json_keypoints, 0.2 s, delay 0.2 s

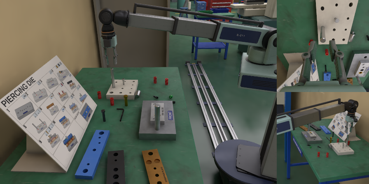R 767 438 175, -1 0 -100, -94 -34 0, 30. Base. Camera 175 1352 556, 39 -80 -46, -91 -42 -4
{"arm": {"points": [767.4, 438.4, 294.5, 790.5, 447.0, 174.4, 743.1, 429.9, 174.6]}, "base": [0.0, 0.0, 0.000]}

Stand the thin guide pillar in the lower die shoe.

{"arm": {"points": [766.9, 439.0, 258.9, 790.0, 447.7, 138.8, 742.6, 430.5, 139.0]}}
